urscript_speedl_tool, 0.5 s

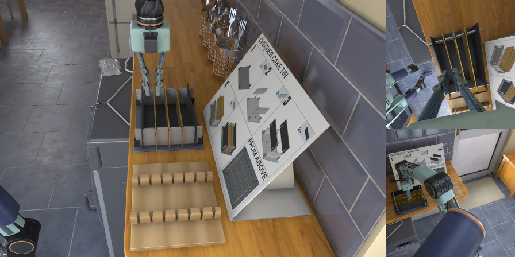R -90 476 785, 1 100 1, 99 -1 12, 15. Base. Camera 604, 3 62 79, 100 -5 0

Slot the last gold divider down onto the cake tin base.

speedl(in_tool([0.006, -0.043, -0.119, 0.00, 0.01, 0.00]), a=5)
rq_move(90)
set_base([0.000, 0.000, 0.000])
